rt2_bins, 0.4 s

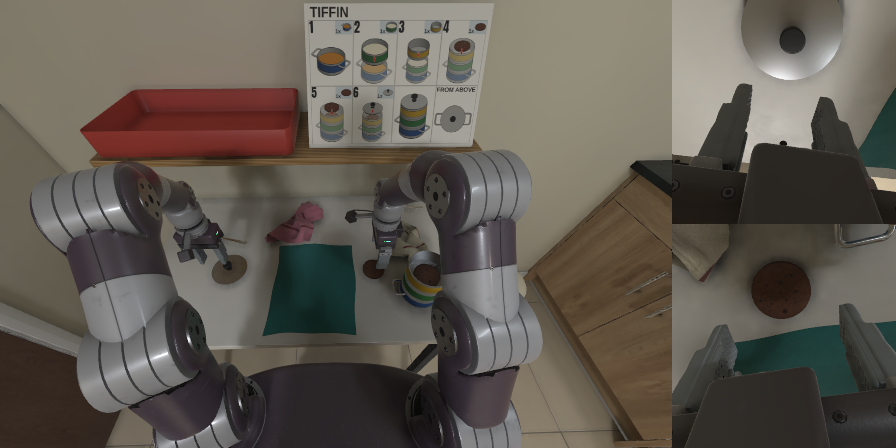R 447 -126 108, 0 -1 -100, -100 -2 0, 84. L 419 343 115, -1 0 -100, 0 -100 0, 50. Base. Head 0 48. Camera 21 1 701, 67 0 -74, 0 -100 0

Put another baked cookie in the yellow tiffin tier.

0 130 132 90 128 128 129 25 128 128 128 128 128 128 119 128 128 128 128 128
